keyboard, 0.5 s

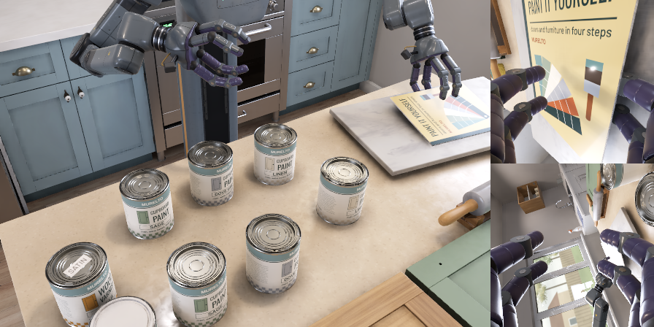R -15 484 1018, 94 13 -32, -4 95 30, 70, tips 22 -44 176, 22 45 176, -22 44 175, -22 -44 176. L 584 712 1254, 23 78 -59, -28 63 72, 72, tips 22 48 175, 22 -43 176, -22 -43 176, -22 43 175. Camera 1690, 0 61 79, 100 0 0

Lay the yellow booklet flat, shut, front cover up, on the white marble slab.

L> a5 f3 w13 i3 j1 x2 thumb 0 -4 1
